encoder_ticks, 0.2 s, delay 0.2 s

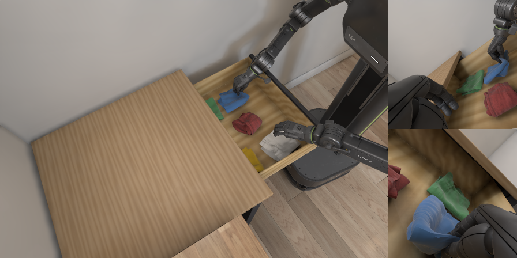R joints -7 38 -25 104 -1 -46 48, 443 -262 708, 13 -1 -99, 99 -6 13, 0, tips 12 35 106, 19 44 106, 3 42 107, -11 38 102, -23 40 92. L joints 30 53 -61 119 46 -29 6, 434 77 852, 20 -29 -94, -54 77 -35, 30, tips 13 -18 105, 17 -61 105, 3 -61 105, -11 -61 102, -23 -63 92. Torso joints 734. Base. Camera 873 429 1802, -11 -48 -87, -92 38 -9
1971,2481,1764,3233,2039,1529,2589,0,12,35,106,19,44,106,3,42,107,-11,38,102,-23,40,92,2384,2654,1357,3400,2571,1721,2111,30,13,-18,105,17,-61,105,3,-61,105,-11,-61,102,-23,-63,92,734,0,0,2048

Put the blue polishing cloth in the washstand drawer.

1972,2497,1753,3236,2079,1509,2574,0,18,77,80,14,19,93,5,28,99,-11,38,102,-23,40,92,2384,2654,1357,3400,2571,1721,2111,30,12,-19,105,17,-61,105,3,-61,105,-11,-60,102,-23,-63,92,734,0,0,2048
